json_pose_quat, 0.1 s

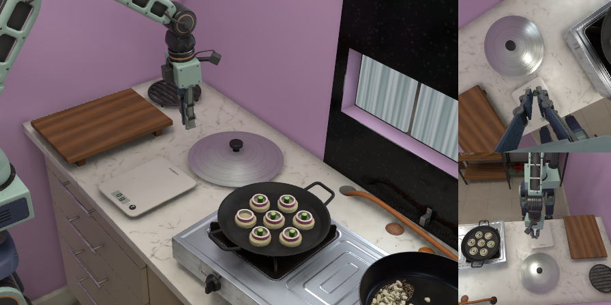R 549 -47 212, 7 -1 -100, -22 -98 -1, 12. Base. Camera -231 -1235 1101, 50 65 -57, 80 -60 2
{"arm": {"position": [0.549, -0.047, 0.212], "rotation": [0.001, 0.993, -0.110, 0.036], "gripper": 0.012}, "base": [0.000, 0.000, 0.000]}

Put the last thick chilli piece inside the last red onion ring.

{"arm": {"position": [0.540, -0.101, 0.212], "rotation": [0.003, 0.987, -0.158, 0.036]}}
